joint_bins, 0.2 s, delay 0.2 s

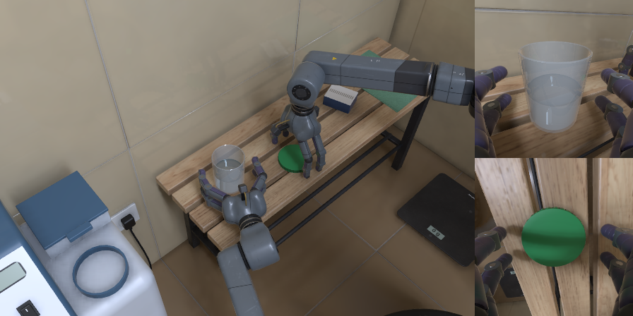R joints 75 34 -86 61 -99 81 -145, 724 -180 480, 0 0 -100, 99 -13 0, 130, tips 22 -75 176, 22 75 176, -22 80 175, -22 -75 176. L joints 12 21 -26 86 -143 6 -103, 776 27 507, 90 -40 -14, -41 -91 0, 129, tips 22 74 176, 22 -74 176, -22 -74 176, -22 74 176. Torso joints 285. Camera 162 512 1528, 49 -41 -77, -65 -76 -1

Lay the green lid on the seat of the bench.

132 144 130 156 121 120 141 219 128 128 128 128 128 128 128 128 128 128 128 128 106 126 148 158 123 156 125 219 128 128 128 128 128 128 128 128 128 128 128 128 128
